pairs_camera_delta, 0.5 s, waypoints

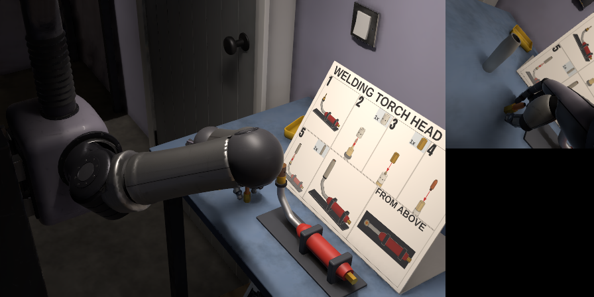R 54 96 1356, 1 81 59, 84 -32 43, 14, tips 12 21 105, 12 57 106, 6 37 54, -8 35 49. Base. Camera 894, -1 -81 -58

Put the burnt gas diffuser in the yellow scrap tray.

position x=+5 y=-113 z=-88 rotation rx=+0.0 ry=+0.3 rz=+0.2 grip=+4 thumb thumb_x=+0 thumb_y=-3 thumb_z=+0 index index_x=+0 index_y=+3 index_z=+0 middle middle_x=-1 middle_y=-1 middle_z=+7 ring ring_x=+0 ring_y=-1 ring_z=+5 | base forward=+0 left=+0 turn_left=+0.0
